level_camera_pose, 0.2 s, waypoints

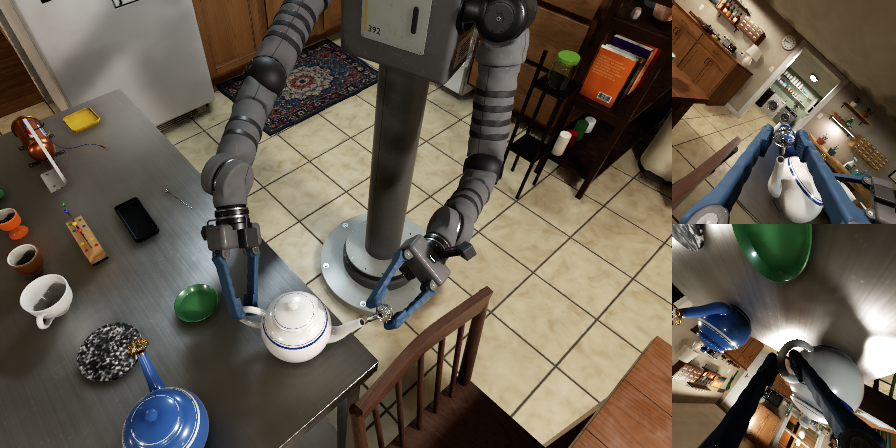R -176 756 415, 12 61 -78, 56 61 56, 16. L 83 698 381, -59 -9 -80, -63 -56 53, 33. Camera 839, 0 77 64, 100 0 0
R456689354512561422556561556016 L521674345441491420437444553033

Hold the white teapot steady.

R456689354513561422556561557008 L521674345441491420437444554024
